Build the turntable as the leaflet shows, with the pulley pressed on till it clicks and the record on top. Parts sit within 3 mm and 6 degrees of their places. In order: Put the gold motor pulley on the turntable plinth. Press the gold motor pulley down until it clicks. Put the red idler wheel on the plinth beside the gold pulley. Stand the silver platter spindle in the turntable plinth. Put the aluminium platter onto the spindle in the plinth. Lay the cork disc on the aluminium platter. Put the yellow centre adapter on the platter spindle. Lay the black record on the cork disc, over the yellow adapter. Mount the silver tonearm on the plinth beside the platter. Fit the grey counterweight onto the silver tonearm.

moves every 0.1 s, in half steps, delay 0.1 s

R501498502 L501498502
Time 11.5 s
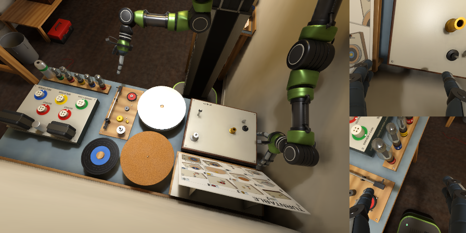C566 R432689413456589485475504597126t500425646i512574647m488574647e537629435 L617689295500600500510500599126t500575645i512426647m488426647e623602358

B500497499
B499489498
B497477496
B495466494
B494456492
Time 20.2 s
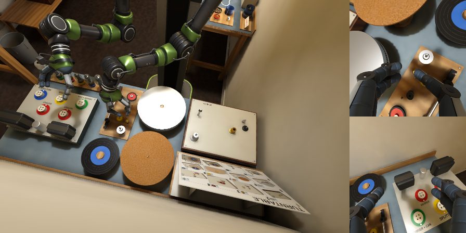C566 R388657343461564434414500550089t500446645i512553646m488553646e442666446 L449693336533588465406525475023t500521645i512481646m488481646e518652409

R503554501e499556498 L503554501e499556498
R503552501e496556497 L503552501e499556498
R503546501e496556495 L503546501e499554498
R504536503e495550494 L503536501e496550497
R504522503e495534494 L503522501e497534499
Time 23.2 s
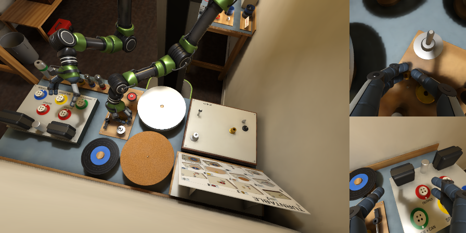C566 R387670343461564434414500550089t500446645i512553646m488553646e441679445 L448717336533588465406525475007t500514645i512494646m488486647e518665408

L501496502t500495498i500502498m500505498
L501490502t500496499m500506498
L503482501m500507498
L503476501
L503476501t500496498i500501500
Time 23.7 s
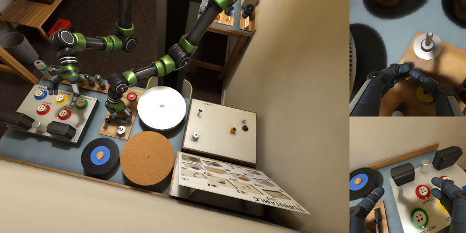C566 R387670343461564434414500550089t500446645i512553646m488553646e441679445 L448715336533588465406525475004t500512645i512496645m488487647e518665408

Lt500495498
L501490502m500507497
hold
hold
hold
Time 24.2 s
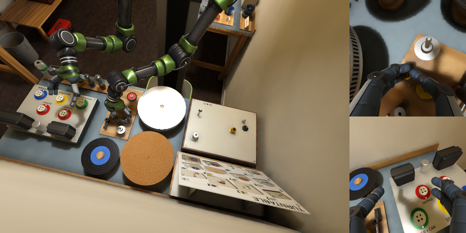C566 R387670343461564434414500550089t500446645i512553646m488553646e441679445 L448713336533588465406525475002t500511644i512497644m488488646e518665408

L507478501500498500500t500498499i500499500m500505498
L514456502500494500500t500499500i500499501m500504499
L529426500501488502500
L544406499501484502500
L571398496501482502500t500497499
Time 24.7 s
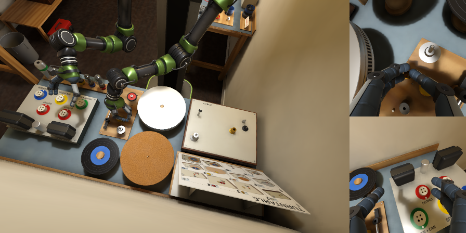C566 R387670343461564434414500550089t500446645i512553646m488553646e441679445 L451704336534588467408525471003t500512645i512495645m488488647e519665408

L595402495503480501500i500501500m500505499
L619418495502478499500t500495498m500505498
L633432495502478499500t500495498i500502499m500506498
L642448493502478499500t500494498i500502499m500507497
L647460493502478499500t500494498i500503499m500508497
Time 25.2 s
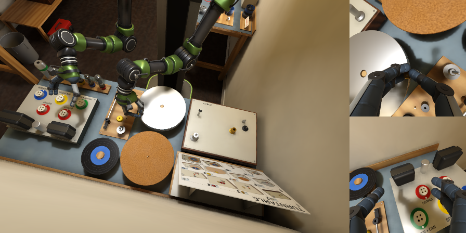C566 R388670343461564434414500550089t500446645i512553646m488553646e441679445 L473688335537589473412524459001t500510645i512497645m488488647e528670409

L649470492502478499500t500493497m500509496
L651476493502478499500i500502499
L651482493502478499500t500493497i500502499m500510496
L651486493503478501500
L651490493503478501500
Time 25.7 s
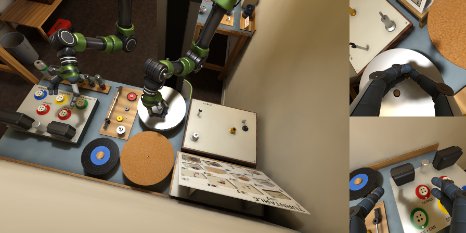C566 R388670343461564434414500550089t500446645i512553646m488553646e441679445 L503683333540589480419524446000t500510644i512499644m488488647e540675411

L651492493502478499500t500495498i500501500m500509497
L653494492502478499500t500496499i500499500m500508497
L651496493502478499500t500495498i500501500m500509497
L651498493502478499500t500498500i500499501m500507498
L651500493502478499500t500496498m500507497
